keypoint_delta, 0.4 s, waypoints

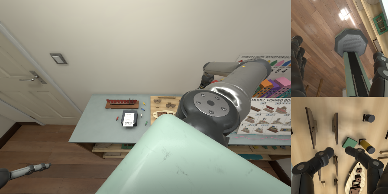R 447 664 523, 0 99 -17, 6 -17 -98, 20, tips 0 -20 145, 23 103 129, 0 18 146, -23 103 129. L -436 462 -13, 0 100 0, 63 0 78, 126, tips 0 76 145, 23 -74 147, 0 -74 147, -23 -74 147. Base. Head -51 49. Camera 766, 0 75 66, 100 0 0

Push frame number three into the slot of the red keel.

R545500498502501505494500496t500500500i500500500m500500500r500499500 L500500500500500500500501500 B500500500 E501500
